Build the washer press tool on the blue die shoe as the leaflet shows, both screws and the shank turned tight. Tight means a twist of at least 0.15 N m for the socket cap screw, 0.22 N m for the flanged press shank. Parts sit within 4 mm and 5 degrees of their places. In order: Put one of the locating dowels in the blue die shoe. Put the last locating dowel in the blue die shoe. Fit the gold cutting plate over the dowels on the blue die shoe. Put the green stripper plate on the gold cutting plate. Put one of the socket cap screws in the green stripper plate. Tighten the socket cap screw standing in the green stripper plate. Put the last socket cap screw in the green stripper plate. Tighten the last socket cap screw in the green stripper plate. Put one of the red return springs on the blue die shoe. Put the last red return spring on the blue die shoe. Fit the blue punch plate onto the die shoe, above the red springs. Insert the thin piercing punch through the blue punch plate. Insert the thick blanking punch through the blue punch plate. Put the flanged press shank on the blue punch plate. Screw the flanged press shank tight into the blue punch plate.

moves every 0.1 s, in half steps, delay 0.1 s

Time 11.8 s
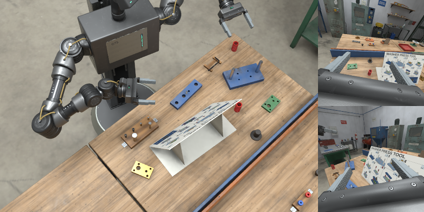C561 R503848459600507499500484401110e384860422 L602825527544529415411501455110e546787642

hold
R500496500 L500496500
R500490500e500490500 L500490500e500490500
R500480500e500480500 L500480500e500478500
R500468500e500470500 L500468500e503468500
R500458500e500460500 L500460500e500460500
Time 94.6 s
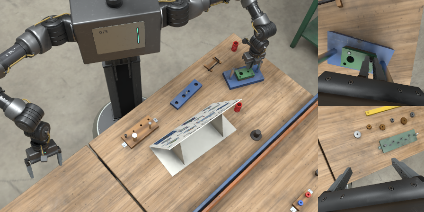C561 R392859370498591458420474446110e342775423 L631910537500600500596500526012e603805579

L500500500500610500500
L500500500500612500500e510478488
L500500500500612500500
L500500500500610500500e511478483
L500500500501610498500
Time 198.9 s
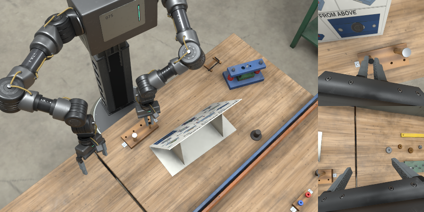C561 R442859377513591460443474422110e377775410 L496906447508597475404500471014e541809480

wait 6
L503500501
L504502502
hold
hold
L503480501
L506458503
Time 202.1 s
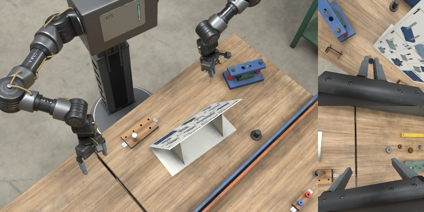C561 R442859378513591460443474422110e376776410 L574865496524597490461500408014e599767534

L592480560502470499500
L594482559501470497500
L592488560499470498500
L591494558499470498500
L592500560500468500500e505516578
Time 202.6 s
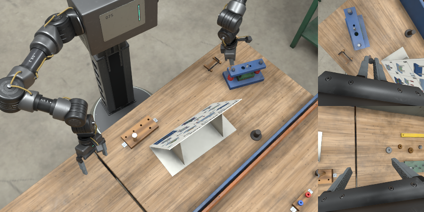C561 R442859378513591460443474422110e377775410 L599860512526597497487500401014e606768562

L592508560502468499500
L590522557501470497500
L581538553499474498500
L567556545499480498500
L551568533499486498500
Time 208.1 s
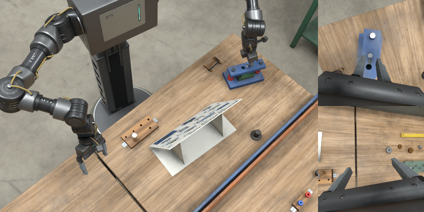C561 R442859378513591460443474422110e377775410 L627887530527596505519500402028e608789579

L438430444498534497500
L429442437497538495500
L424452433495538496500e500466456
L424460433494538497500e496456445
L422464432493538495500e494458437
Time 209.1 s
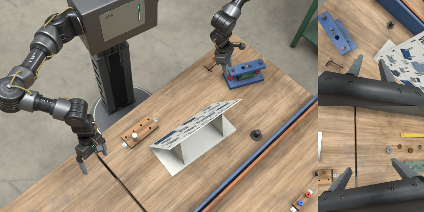C561 R442859378513591460443474422110e377775410 L588861497529593476455491411044e606773554

L407492434495538496500
L406494436496538498500e463484408
L403496436497538499500
L404500437499538498500
L402506438501538497500
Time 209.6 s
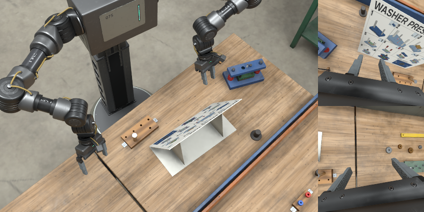C561 R442859377513591460443474422110e377775410 L564859480521591464427490432044e597769530

L403508440502538499500
L405510444503538498500
L405512446505538497500e441506425
L403516447505536497500
L403518447507536496500
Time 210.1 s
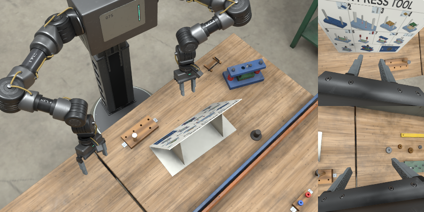C561 R442859377513591460443474422110e377775410 L538861464510592461408494461044e583771508

L404522449507536496500
L406526452508536498500
L407530454508536498500e430524446
L408534456507536496500
L411538457507538496500
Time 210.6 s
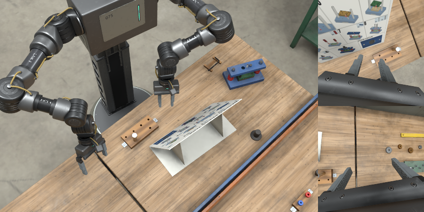C561 R442859377513591460443474422110e377775410 L513868451501594466400498493044e565777491

L411546457507538496500e430552459
L412552458506536499500
L417560460504534500500
L425568462504530500500
L436578465504524500500
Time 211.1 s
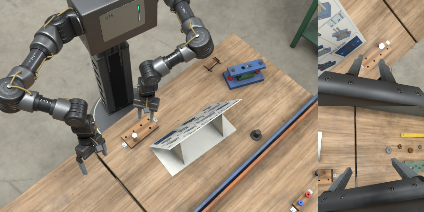C561 R442859377513591460443474422110e377776410 L490881440494596473403501526044e546789480

L453578470502516499500
L469566478500510500500
L486548487
L499524494498502501500
hold
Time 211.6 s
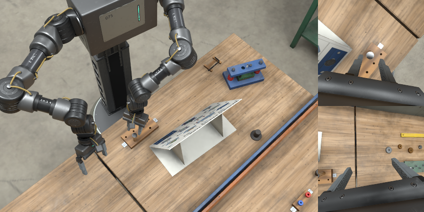C561 R442859377513591460443474422110e377776410 L478898432490597477408500539044e531803477

L503500501
hold
hold
L501510497
L501526495500498500500e499532505
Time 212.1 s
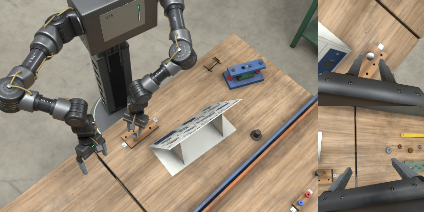C561 R442859377513591460443474422110e377776410 L478899432490597476408500540044e531804477

L500532493e494540506
L499530494
L498518497
hold
hold
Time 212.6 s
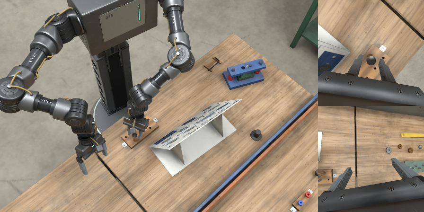C561 R442859377513591460443474422110e377776410 L478906431490597476408500539044e530810478

L500498500500500500460
L500498500500500500460
L500500500500500500460
L500500500500500500467
hold
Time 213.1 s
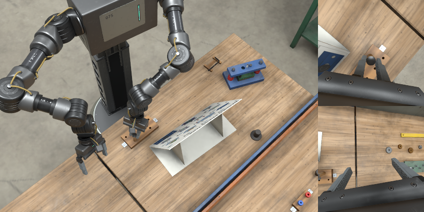C561 R442859377513591460443474422110e377775410 L478906431490597476408500539025e530810478

hold
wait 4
L500478500
L504458502
L522450515500496500500
L543454531500492500500
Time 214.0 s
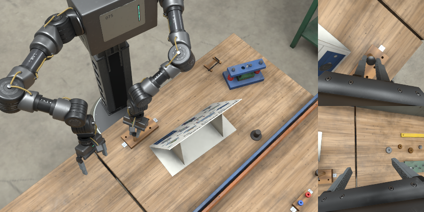C561 R442859377513591460443474422110e377775410 L478902431490597476408500539025e531807477

L568458546500484500500
L583464556500474500500
L589470559500468500500
L592472560500464500500
L593472562502462499500
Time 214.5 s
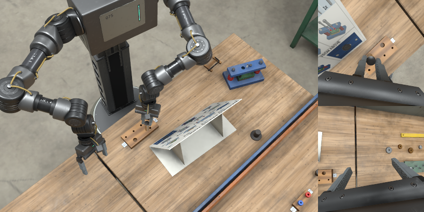C561 R442859377513591460443474422110e377776410 L495892442495597474402500522025e550801482

L591474563502462499500
L591476563500462500500e571476543
L591476563500462500500e572470544
L594476564502462499500e564460544
L594478564502462499500e556448546
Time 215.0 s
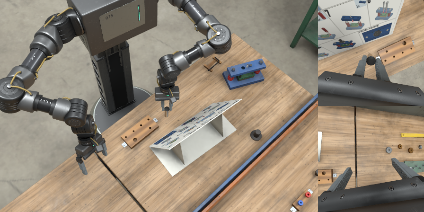C561 R442859377513591460443474422110e376776410 L519885459503596474401500488025e570795493

L591478563502462499500e557456551
L590478564500462500500e561468562
L592480565500462500500e560474569
L592484565502464499500
L590478561502464499500
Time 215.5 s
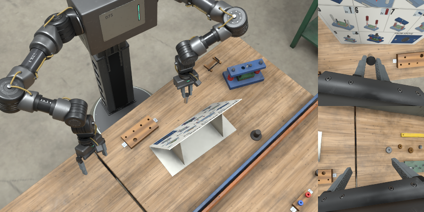C561 R442860378513591460443474422110e377776410 L544880475512597477411500455025e587785509

L592480565500462500500
L592482565500462500500
L592482565500462500500e543482595
L592484565500462500500e539484600
L592486565500462500500e534490603
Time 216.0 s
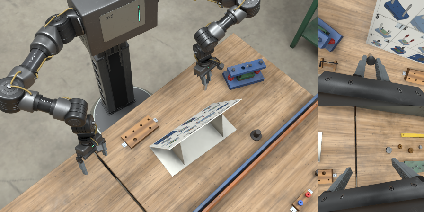C561 R442859378513591460443474422110e376776410 L568875492519597482431500428025e601781533

L591488566502464499500e527496604
L592488565502464499500e521498601
L591490566500462500500e516502604
L590492564499462498500e510504598
L592498567499464498500e504512595
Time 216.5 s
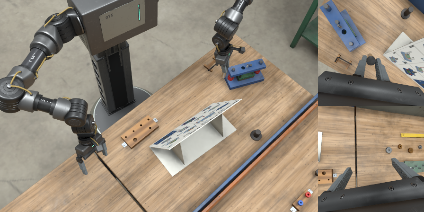C561 R442859377513591460443474422110e377775410 L592872509523597490460500409025e608779561

L591500566502468499500e499512583
L585510560500474500500e496518574
L576520553500482500500
L555530540499490498500
L532532523501494497500
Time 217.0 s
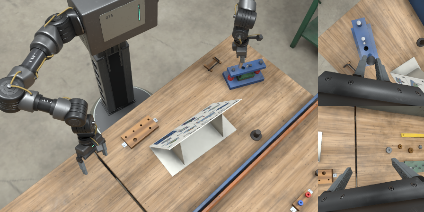C561 R442859378513591460443474422110e377775410 L615874525525597496485500401025e608784582

L512520509
hold
hold
hold
L500498500
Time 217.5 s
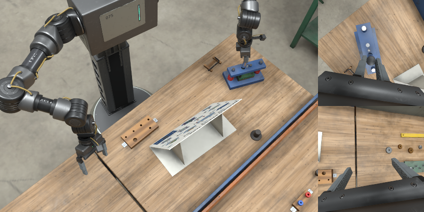C561 R442859377513591460443474422110e377775410 L619879529526597498487501401025e607786585

hold
L501502497
L501504497
L500508500
L498510501
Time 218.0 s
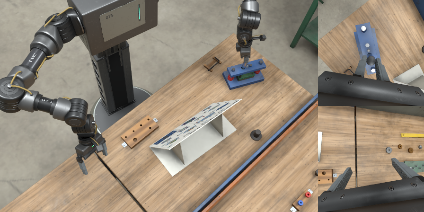C561 R442859378513591460443474422110e377775410 L620879528526597497487501401025e607786584

L498510501
L500510500
L500510500
L498510501
L498510501
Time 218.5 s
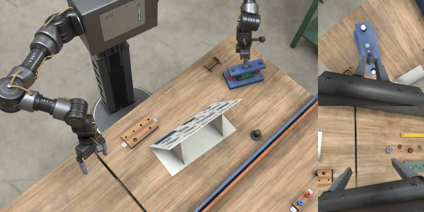C561 R442859378513591460443474422110e377775410 L620882528526597497487501401025e608788584

L500510500
L500510500
L498510501
L498510501
L499510498
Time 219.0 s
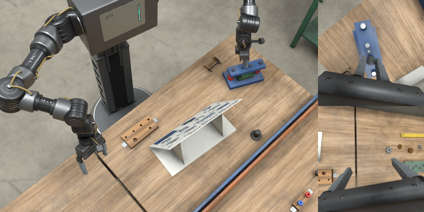C561 R442859378513591460443474422110e377775410 L620886528526597498487501401025e608789583

L500510500
L500508500
L498510501
L498510501
L500510500
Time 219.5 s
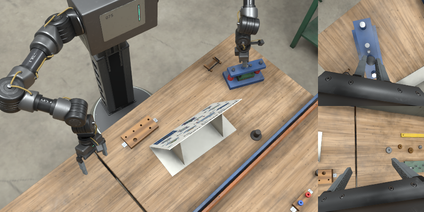C561 R442859378513591460443474422110e377775410 L620889528526597497487501401025e608790582

L500510500
L500510500
L497510499
L497510499
L500510500
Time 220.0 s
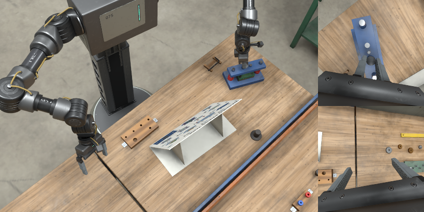C561 R442859378513591460443474422110e377775410 L620892528526597498487501401025e608792581

L500510500
L498508501
L498508501
L500510500
L499510498
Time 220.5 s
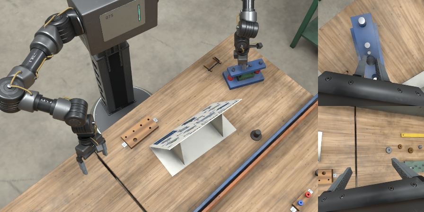C561 R442859378513591460443474422110e377775410 L620895528526597497487501401025e608793580

L499510498
L498506501
hold
hold
L498502501501500502513
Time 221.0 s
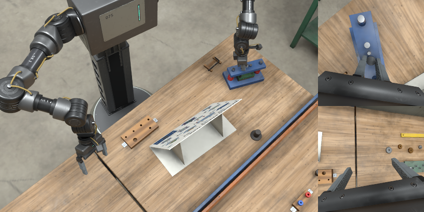C561 R442859378513591460443474422110e377775410 L620897528526596497487501401025e608794580

hold
hold
hold
hold
hold
L499492498
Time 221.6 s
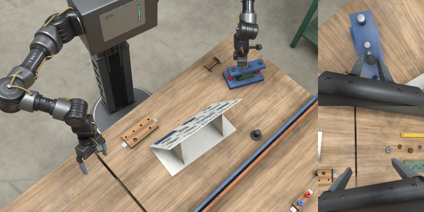C561 R442859378513591460443474422110e377775410 L620897528525597498487501401038e608794580

L496470498499502498500
L501450490498506497500
L527446466498516492500
L551454441498524488500
L571472423497528486500e504484459
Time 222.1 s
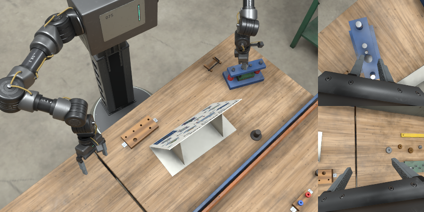C561 R442859378513591460443474422110e377775410 L621889525528596495482500402038e608791581

L579488420497530486500
L576498424495530487500
L569502431495526487500
L553504447495518491500
L536504466497510495500
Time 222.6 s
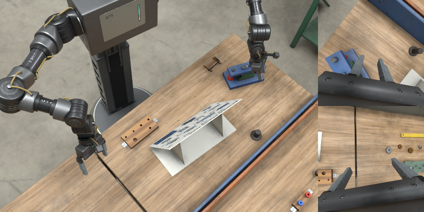C561 R442859377513591460443474422110e377775410 L640885505536592483458501409038e609790570

L518502483
hold
hold
hold
hold
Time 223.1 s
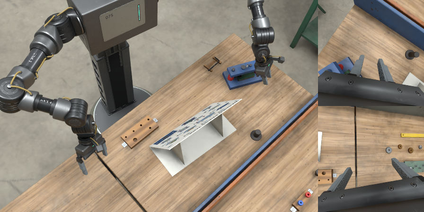C561 R442859377513591460443474422110e377775410 L645886501538591481454500411038e609791567

hold
B506500495
B519500483
B535499468
R502508487 L502506485 B546498456
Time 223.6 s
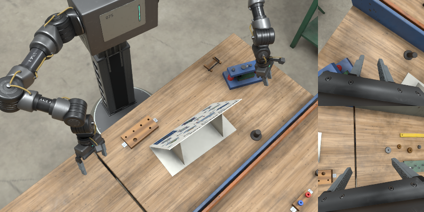C561 R441858376512591459442473423110e376775408 L646885496538590479452500412038e611791561

L502506480 B551498452
B547498458
R495498504 B539498465
B523499479
L498492520
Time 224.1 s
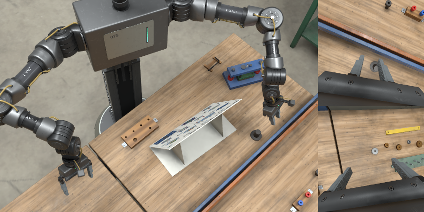C561 R426860354505591459430474433110e366775400 L647887440534591475439501421038e622791513

R500488521
L498494520
hold
hold
hold
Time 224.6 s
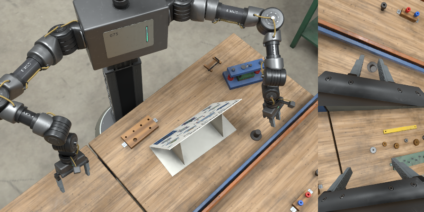C561 R424858357505590458430473434110e366775399 L646885441534590473438500421038e623791511

hold
hold
hold
hold
L490514501504498505500
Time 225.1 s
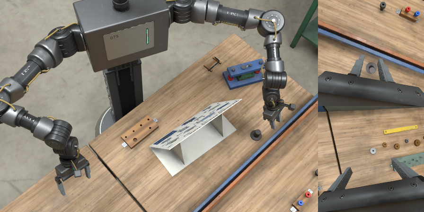C561 R425859355505591458430474434110e366775399 L647885439533591474438500421038e623791510

L477530498509498511516
L469542500514496517500
L465544506517494523500
L462548511518492527500
L464548510518492527500
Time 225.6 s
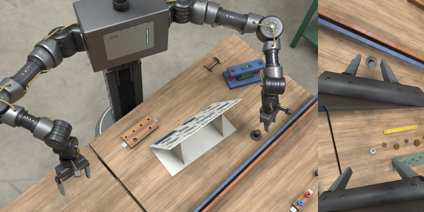C561 R425859355505591459430474434110e366775399 L641893440523596483441501420054e621794504

L467548507518494524500
L471546503517496523500
L479542503513496518500
L487534503508496512500
L494518505
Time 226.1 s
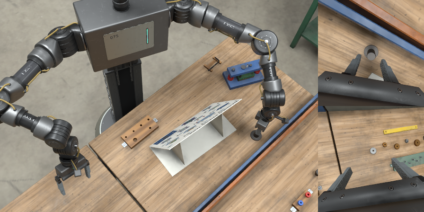C561 R425859355505591458430474434110e366775399 L633906441503600499445500417054e616802492

L497506503501500502500
hold
hold
hold
hold
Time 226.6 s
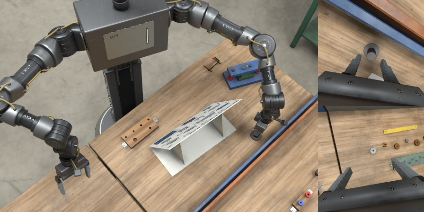C561 R425859355505591458430474434110e366775399 L632908442500600500446500416054e615804490

L503512500
L503524500
L502534499
L500536497
L502530499
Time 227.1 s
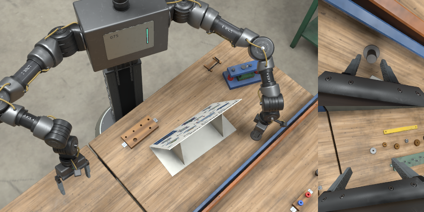C561 R425859355505591458430474434110e366775399 L632913442500600500446500416054e614807488

L503522500
L500512500
hold
hold
L500498500500500500460
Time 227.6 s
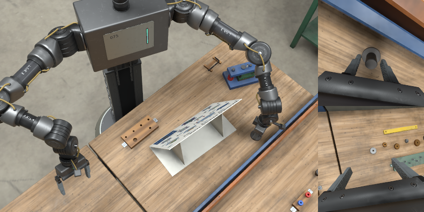C561 R425859355505591458430474434110e366775399 L632918441500600500446500416054e612811487

L500498500500500500460
L500500500500500500460
L500500500500500500463
hold
hold
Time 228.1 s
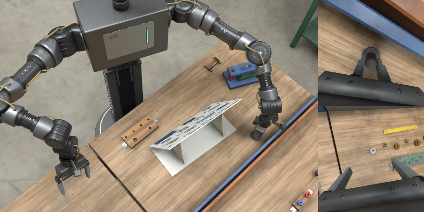C561 R424859355505591458430474434110e366775399 L632917441500600500446500416029e612811487

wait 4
L499478508500498500500
L498454523500494500500
L496440548498484501500
L493438575500474500500e542448590
L491442589500466500500e539454601
